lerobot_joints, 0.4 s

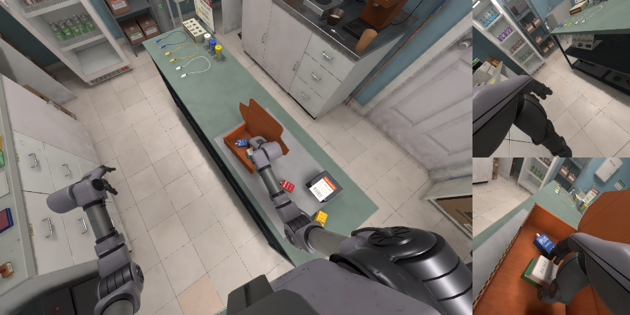R joints 2 -2 92 -2 -57 0, 496 -258 55, 0 0 -100, 100 0 0, 56, tips 15 11 124, 24 83 125, 5 82 125, -11 40 64, -27 38 57. L joints 21 21 80 23 -65 -4, 592 425 156, 0 0 -100, -100 0 0, 96, tips 15 12 123, 26 -105 124, 5 -106 125, -16 -106 122, -40 -102 103. Torso joints 662. Base. Camera 211 -23 869, 33 -15 -93, -41 -91 0
{"right_j1.pos": 1.8, "right_j2.pos": -2.0, "right_j3.pos": 91.7, "right_j4.pos": -2.0, "right_j5.pos": -56.5, "right_j6.pos": 0.0, "right_grip.pos": 59, "right_thumb_x.pos": 14.8, "right_thumb_y.pos": 10.9, "right_thumb_z.pos": 124.5, "right_index_x.pos": 23.7, "right_index_y.pos": 82.5, "right_index_z.pos": 125.4, "right_middle_x.pos": 5.0, "right_middle_y.pos": 82.1, "right_middle_z.pos": 125.5, "right_ring_x.pos": -11.3, "right_ring_y.pos": 39.8, "right_ring_z.pos": 63.7, "right_little_x.pos": -27.1, "right_little_y.pos": 37.6, "right_little_z.pos": 57.5, "left_j1.pos": 21.3, "left_j2.pos": 21.2, "left_j3.pos": 80.3, "left_j4.pos": 22.6, "left_j5.pos": -65.3, "left_j6.pos": -3.9, "left_grip.pos": 100, "left_thumb_x.pos": 15.0, "left_thumb_y.pos": 12.0, "left_thumb_z.pos": 123.1, "left_index_x.pos": 25.9, "left_index_y.pos": -105.4, "left_index_z.pos": 124.4, "left_middle_x.pos": 5.0, "left_middle_y.pos": -106.2, "left_middle_z.pos": 125.3, "left_ring_x.pos": -16.1, "left_ring_y.pos": -106.3, "left_ring_z.pos": 121.7, "left_little_x.pos": -39.7, "left_little_y.pos": -102.0, "left_little_z.pos": 103.2, "t1.pos": 661.8, "forward.pos": 0.0, "left.pos": 0.0, "turn_left.pos": 0.0}

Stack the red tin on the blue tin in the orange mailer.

{"right_j1.pos": 1.7, "right_j2.pos": -2.1, "right_j3.pos": 92.7, "right_j4.pos": -2.1, "right_j5.pos": -57.3, "right_j6.pos": 0.0, "right_grip.pos": 59, "right_thumb_x.pos": 14.9, "right_thumb_y.pos": 10.5, "right_thumb_z.pos": 124.5, "right_index_x.pos": 24.1, "right_index_y.pos": 82.0, "right_index_z.pos": 125.4, "right_middle_x.pos": 5.0, "right_middle_y.pos": 81.9, "right_middle_z.pos": 125.5, "right_ring_x.pos": -11.4, "right_ring_y.pos": 39.8, "right_ring_z.pos": 65.8, "right_little_x.pos": -27.3, "right_little_y.pos": 37.5, "right_little_z.pos": 58.7, "left_j1.pos": 21.3, "left_j2.pos": 21.2, "left_j3.pos": 80.3, "left_j4.pos": 22.6, "left_j5.pos": -65.3, "left_j6.pos": -3.9, "left_grip.pos": 100, "left_thumb_x.pos": 15.0, "left_thumb_y.pos": 12.0, "left_thumb_z.pos": 123.1, "left_index_x.pos": 25.9, "left_index_y.pos": -105.4, "left_index_z.pos": 124.4, "left_middle_x.pos": 5.0, "left_middle_y.pos": -106.2, "left_middle_z.pos": 125.3, "left_ring_x.pos": -16.1, "left_ring_y.pos": -106.3, "left_ring_z.pos": 121.7, "left_little_x.pos": -39.7, "left_little_y.pos": -102.0, "left_little_z.pos": 103.2, "t1.pos": 661.8, "forward.pos": 0.1, "left.pos": 0.1, "turn_left.pos": 0.0}
